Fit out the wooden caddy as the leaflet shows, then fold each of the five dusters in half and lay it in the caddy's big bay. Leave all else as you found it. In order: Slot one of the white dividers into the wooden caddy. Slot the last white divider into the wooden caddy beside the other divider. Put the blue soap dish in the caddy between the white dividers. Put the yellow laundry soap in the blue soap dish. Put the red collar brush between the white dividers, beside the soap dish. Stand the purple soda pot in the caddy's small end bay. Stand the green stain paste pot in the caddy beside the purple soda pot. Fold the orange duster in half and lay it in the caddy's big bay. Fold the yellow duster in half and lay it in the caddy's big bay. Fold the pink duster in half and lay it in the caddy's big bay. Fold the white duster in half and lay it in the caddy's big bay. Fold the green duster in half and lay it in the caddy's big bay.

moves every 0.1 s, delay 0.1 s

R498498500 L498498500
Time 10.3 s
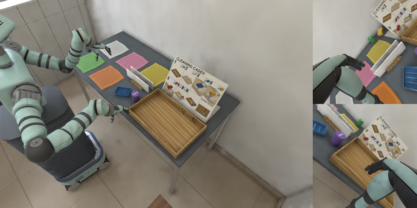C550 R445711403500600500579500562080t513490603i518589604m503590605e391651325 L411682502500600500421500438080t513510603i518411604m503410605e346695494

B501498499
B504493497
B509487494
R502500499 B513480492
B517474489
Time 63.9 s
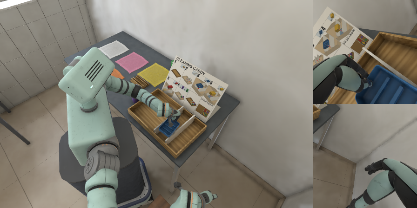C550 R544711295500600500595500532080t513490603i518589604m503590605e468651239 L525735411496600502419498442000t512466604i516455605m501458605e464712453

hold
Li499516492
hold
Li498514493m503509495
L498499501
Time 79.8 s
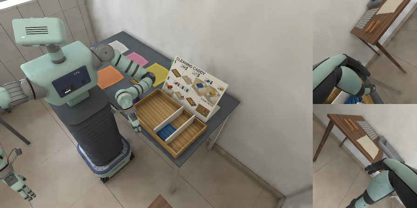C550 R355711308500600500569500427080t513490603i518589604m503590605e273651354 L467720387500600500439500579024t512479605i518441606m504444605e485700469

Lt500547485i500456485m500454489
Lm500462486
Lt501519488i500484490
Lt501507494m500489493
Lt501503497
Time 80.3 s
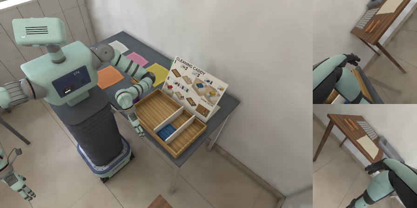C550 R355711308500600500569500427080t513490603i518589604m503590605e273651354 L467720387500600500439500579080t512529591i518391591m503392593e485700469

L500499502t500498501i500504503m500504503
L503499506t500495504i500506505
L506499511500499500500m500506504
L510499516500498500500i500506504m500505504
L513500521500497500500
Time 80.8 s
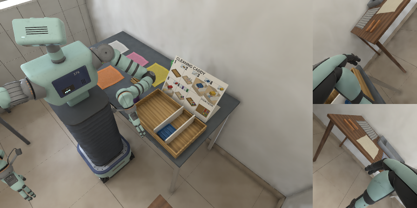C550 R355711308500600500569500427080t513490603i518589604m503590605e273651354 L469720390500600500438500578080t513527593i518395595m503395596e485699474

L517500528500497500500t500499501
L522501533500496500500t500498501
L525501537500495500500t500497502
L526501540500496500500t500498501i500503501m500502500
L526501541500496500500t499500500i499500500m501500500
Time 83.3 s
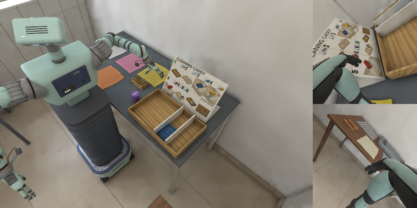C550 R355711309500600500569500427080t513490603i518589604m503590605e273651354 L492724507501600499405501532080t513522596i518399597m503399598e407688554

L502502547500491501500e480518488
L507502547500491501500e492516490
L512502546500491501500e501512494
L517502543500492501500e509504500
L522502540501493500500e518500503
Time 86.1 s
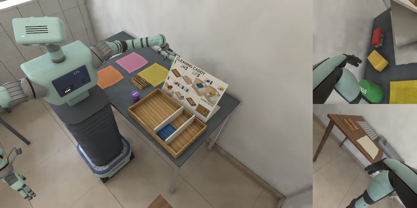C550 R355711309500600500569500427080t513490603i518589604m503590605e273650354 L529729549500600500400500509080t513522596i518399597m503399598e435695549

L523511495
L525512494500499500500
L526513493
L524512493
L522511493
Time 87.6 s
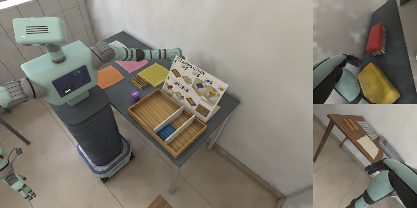C550 R356711309500600500569500427080t513490603i518589604m503590605e273650354 L559752539500600500400500508080t513522596i518399597m503399598e465700529

L499508500
L499503500
hold
hold
hold
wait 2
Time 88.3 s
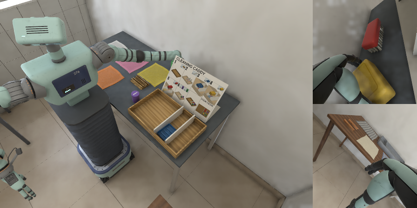C550 R356711309500600500569500427080t513490603i518589604m503590605e273650354 L559755539500600500400500508080t513522596i518399597m503399598e465700528

L499498501
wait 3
Lt500496503i500507504m500505504
Lt500489507i500512507m500510507
Lt500489507i500512507m500512507
Lt500491505i500512505m500513504
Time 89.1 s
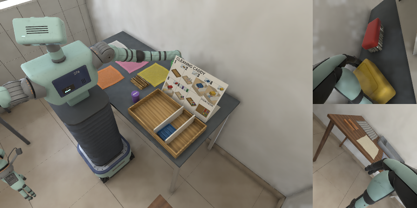C550 R356711309500600500569500427080t513490603i518589604m503590605e273650354 L558755539500600500400500508080t512516601i518407602m504407604e465700528

Lt500503498i500501500m500513501
Lt501489503i500507502m500500499
Lt501487504m500496499
Lt501485505i500505502m500497500
Lt500489504i500505502m500500501
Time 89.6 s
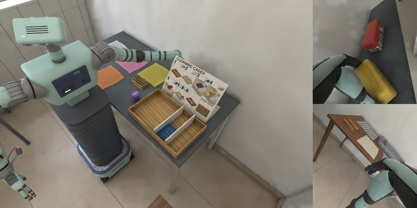C550 R355711309500600500569500427080t513490603i518589604m503590605e273650354 L558755540500600500400500508080t513512602i518409603m503410604e465700528

hold
Lt500490503
L501498500
L501493500
L501488500
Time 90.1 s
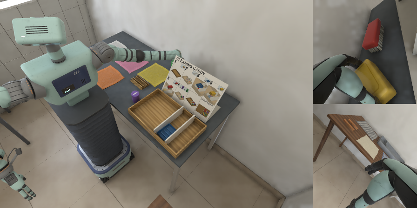C550 R356711309500600500569500427080t513490603i518589604m503590605e273650354 L558754540499600500400499508080t512512603i518409603m503411605e465700528

L500483500
L497481500i499507502m500503500
L493481501t500491502
L487481503t501490503i499508503
L481482505t501488503i500508503m500504501e480503514
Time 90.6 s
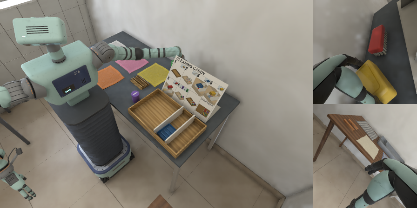C550 R356711309500600500569500427080t513490603i518589604m503590605e273650354 L556745540500600500400500508080t512510603i518409603m503411605e461698534

L478482506t500487503i500510503e478502515
L478482506
L477483505t499484503i499511503m500510501
L477485505t500486501i500508501m500506500
L476485505t501487501i500508501m500505500
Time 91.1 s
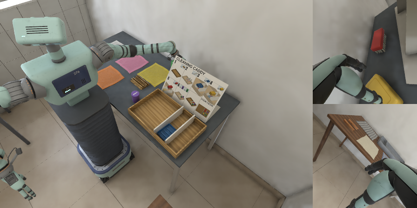C550 R355711309500600500569500427080t513490603i518589604m503590605e273650354 L544736543500600500400500508062t512494607i517422607m503418606e448698542

L479486504t500508498i501497498m500501499
Lt500509499i500494499m500501500
Lt500514498i500491498m500499500
L500499500t500505499i500498499m500501500
L500499500t500494500i500505500m500503499
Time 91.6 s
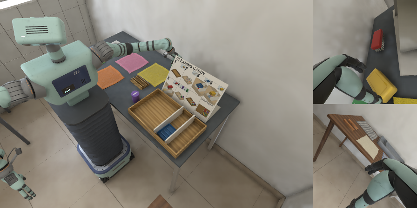C550 R355711309500600500569500427080t513490603i518589604m503590605e273650354 L538733544500600500400500508070t513501605i518418606m503420606e443697545

L501500500t500491501i500507501m500503500
L503503501500499500500t500501500i500497499m500495499
L505506502500498500500t498517496i500483495m500483496
L506508503500498500500t500524493i500478492m500479494
L507509503500497500500t500521493i500483493
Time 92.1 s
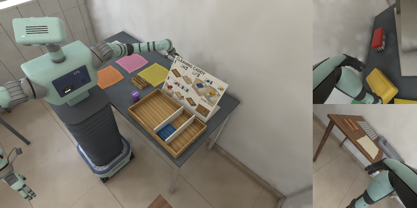C550 R355711309500600500569500427080t513490603i518589604m503590605e273650354 L540736545500600500400500506080t512509603i518409602m503408602e445698544

L507509503500497500500t501513494m500491496
L506509503501498500500
L506509502501498499500
L507509503500497499500
L506509502
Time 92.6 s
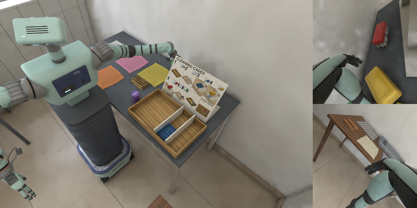C550 R355711309500600500569500427080t513490603i518589604m503590605e273650354 L545742547500600500400500500080t513521597i518400598m503399598e449700541

L504509501500498500500
L502510501
L500510501
L500509500
L500509500
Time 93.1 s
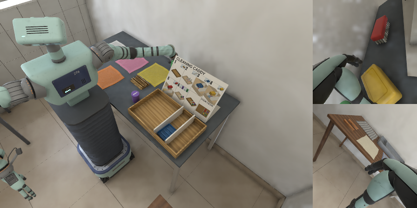C550 R356711309500600500569500427080t513490603i518589604m503590605e273650354 L546748547500600500400500499080t513522597i518400598m503399598e451702538

L499509500
L499509500
L500508500
L500506500
hold
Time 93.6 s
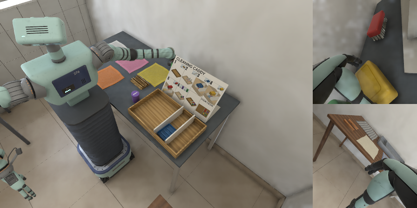C550 R356711309500600500569500427080t513490603i518589604m503590605e273650354 L546754547500600500400500499080t513522597i518400598m503399598e451703536

hold
Lt500499501i500501501m500501501
L499499500t500493504i500507504m500506504
Lt500488506i500512507m500512507
Li500513506m500512506
Li500506503m500510503
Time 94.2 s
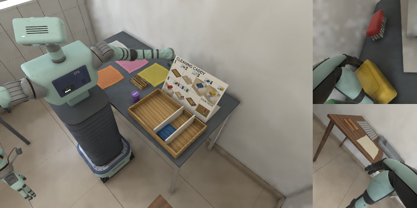C550 R355711309500600500569500427080t513490603i518589604m503590605e273650354 L546754547500600500400500499080t513514602i518408603m503409604e451704536

Lt500507496i500502500m500505501
Lt500500499i500503501m500501500
Lt500491503i500506502m500501500
Lt500485506i500508503m500502501
hold
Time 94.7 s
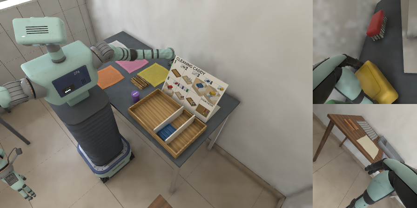C550 R355711309500600500569500427080t513490603i518589604m503590605e273650354 L546754547500600500400500499080t512515601i518411604m503414605e451704536

hold
hold
L501500500500499500500
L502500499500497500500
L503500498500496499500t502488504
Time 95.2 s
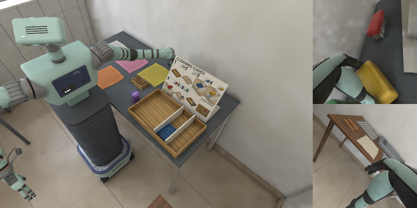C550 R355711309500600500569500427080t513490603i518589604m503590605e273650354 L546753547499600500400499496080t511515601i518411604m504414606e452703536

L505500497500495499500
L505500496500494499500
L505500496500494499500t505488504i499507502
L505500496500494500500
L505500496500494500500
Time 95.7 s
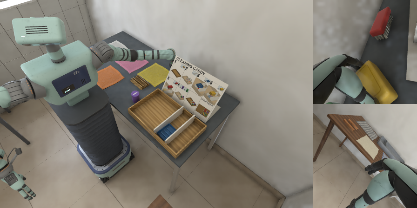C550 R355711309500600500569500427080t513490603i518589604m503590605e273650354 L548753546500600500401500486080t512515602i518412604m503414606e453704535

L504500497500494499500
L504500497500493499500
L504500497500493500500
L504500497500494500500
L503500497500494500500
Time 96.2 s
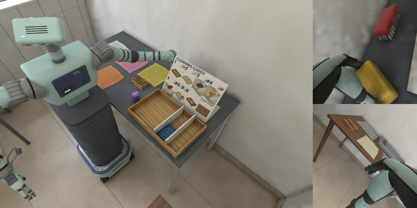C550 R355711309500600500569500427080t513490603i518589604m503590605e273650354 L550753544500600500403500475080t513515602i518412604m503414606e454705533

L503500498501493500500
L503500498501493499500
L502500497500494499500
L502500498500494500500
L503500498500494500500
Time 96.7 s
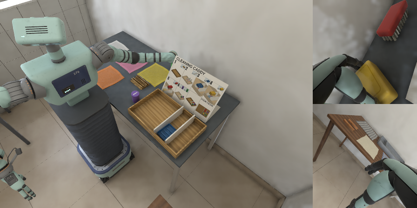C550 R355711309500600500569500427080t513490603i518589604m503590605e273650354 L550754543500600500407500464080t512515602i518412604m503414606e455707531

L503500498500496500500
L502500499500497499500t504490503i499507502m500502500
hold
L501500499500499500500
hold
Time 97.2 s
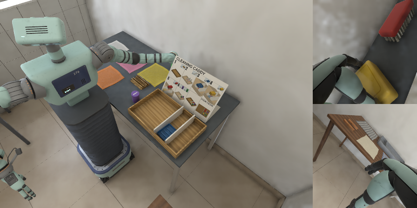C550 R355711309500600500569500427080t513490603i518589604m503590605e273650354 L551754543500600500408500460080t513514602i517412604m503414606e456707530

hold
Lt502493502i500505501
Lt501498501i500502501m500501500
Lt500501500i500499500m500499500
Lt500501499i500499499m500499500
Lt500502499i500499499m500497500
Lt501501499i500498499m500497500
Lt501500499i500495497m500496499
Lt501500498i500494496
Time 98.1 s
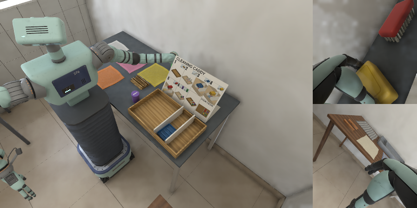C550 R355711309500600500569500427080t513490603i518589604m503590605e273650354 L551754543500600500409500459080t512520599i517409603m503411606e456707530

Lt501500498i500494496
Lt502500498i501495496
Lt501500500i501497497
Lt498498502i500502500m500497498
Lt497497503i500502501
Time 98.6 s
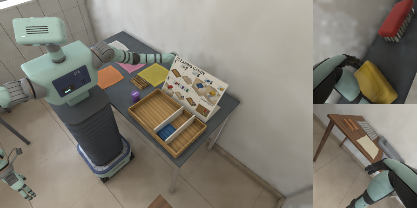C550 R356711309500600500569500427080t513490603i518589604m503590605e273650354 L551754543500600500409500459080t514519598i518405600m503409604e456707530

Lt500497502m500497498
hold
L500497500t501499500
L500494500
L500491500
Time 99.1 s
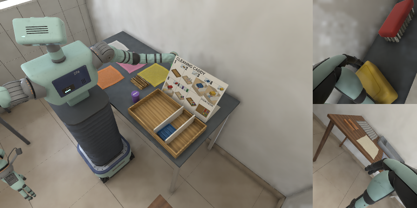C550 R356711309500600500569500427080t513490603i518589604m503590605e273650354 L551753543500600500409500459080t513516600i518406602m503406603e456707530

L499488501
L499486500
L499487500
L500490500
L500494500i500499500
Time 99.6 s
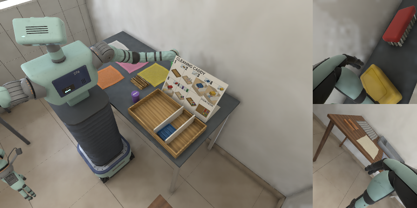C550 R355711309500600500569500427080t513490603i518589604m503590605e273650354 L551747543500600500409500459080t513516600i518406602m503406603e456706531

hold
hold
hold
Le501506493
Le502514484
Le504517478
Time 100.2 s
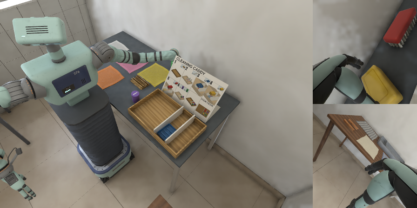C550 R355711309500600500569500427080t513490603i518589604m503590605e273650354 L551747543500600500409500459080t513516600i518405602m503406603e457708528

Lt500498501i500505502m500502501e505516477
L500498500501502500500t500493504i500507504m500508503
L499499500501504500500t500490504m500510502
L499499501501506499500t500491503i500505502m500504502
L499498501502508499500t500497501i500505501m500504500
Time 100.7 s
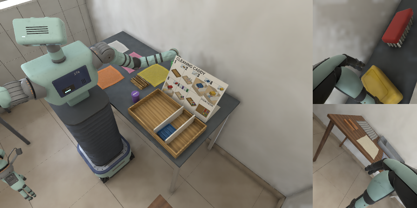C550 R356711309500600500569500427080t513490603i518589604m503590605e273650354 L551747543500600501406501465080t513508604i518413605m503414605e457712523

L499498500502511499500i500503500m500502500
L499498500502514499500m500503500
L499498500502515499500e497498505
L498498500503516499500t500496501i500495499m500501500
L498498499503517499500t500491502i500498500m500502501
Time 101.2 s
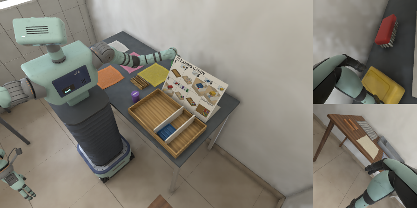C550 R356711309500600500569500427080t513490603i518589604m503590605e273651354 L551747543503600505400503491077t513507604i517419607m503416605e455711527

L499498499502517499500t500498501i500497499m500501500
L499499500502516499500t500495501m500502500
L499498500502516499500t500492501i500502501m500503500
L499498500502517499500t500502499i500500499m500499500
L498498500503517499500m500498500
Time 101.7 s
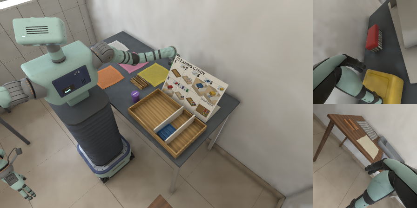C550 R356711309500600500569500427080t513490603i518589604m503590605e273651354 L551747542507599508403505523067t513498606i517418606m503419605e455708530

L498498500503517499500
L499498500502517499500
L499499500502516499500
L499498500503516499500
L498498500503517499500
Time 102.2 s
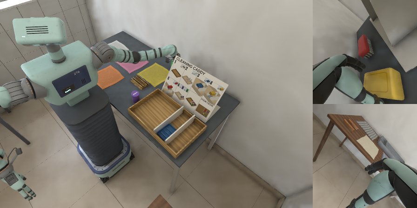C550 R356711309500600500569500427080t513490603i518589604m503590605e273651354 L551746542512599511416505553075t512505604i517417605m503417605e458704531

L498498500502517499500
L499498499502516499500
L499499499503516499500
L499498500503517499500
L499498500502517499500
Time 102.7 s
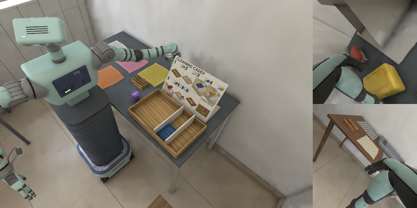C550 R356711309500600500569500427080t513490603i518589604m503590605e273651354 L550746542518598511438503578075t512505604i517417605m503417605e463700530

L498498500502515499500
L498498500503513499500
L499498500502511500500
L499499500502509500500
L500504501502506500500
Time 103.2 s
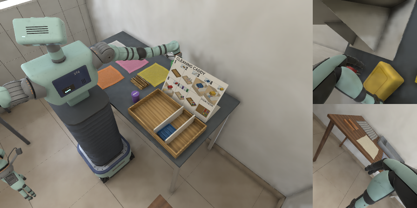C550 R356711309500600500569500427080t513490603i518589604m503590605e273651354 L550747542522597510458501591075t512505604i517417605m503417605e469695528

L501508501501503500500
L501510501500501500500
L500510502
L499509501
L499507500e512487493
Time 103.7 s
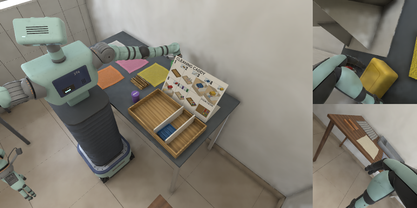C550 R356711309500600500569500427080t513490603i518589604m503590605e273651354 L550753543523597509461500592075t512505604i517417605m503417605e475690525

L498504500
hold
L499498500
hold
hold
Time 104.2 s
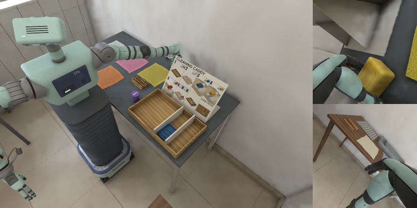C550 R356711309500600500569500427080t513490603i518589604m503590605e273650354 L550754543522597509461500592075t512505604i517417605m503417605e476689524

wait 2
Lt500494500i500507500m500506500
Lt500488500i500513500m500511500
Lt500488500i500513500m500512500
Lt500489500i500511500m500512500
Lt500499500i500502500m500499500
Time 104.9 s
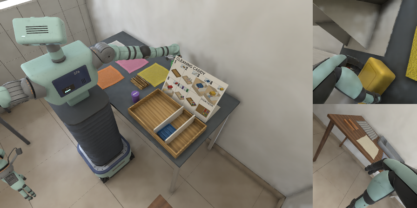C550 R356711309500600500569500427080t513490603i518589604m503590605e273650354 L550754543522597509461500592053t513494605i517428605m503428605e476689524

Lt501488500i500508500m500501500
Lt501476497i500514499m500504499
Lt502470495i500518498m500508498
Lt502472495
Lt502469493i499523496m500511498
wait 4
L500495500
